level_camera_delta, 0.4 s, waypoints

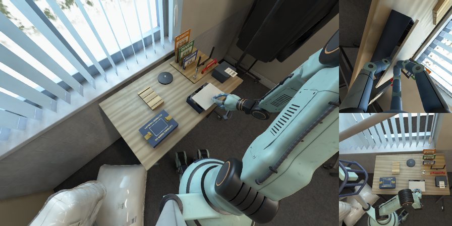R 280 600 366, -51 64 57, -41 -77 49, 8, tips 0 -16 150, 5 8 146, -6 8 146. Base. Camera 691, 0 91 42, 100 0 0

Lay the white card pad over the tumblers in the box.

R501505500499500499492t500506496i501498498m499498499 B500500500
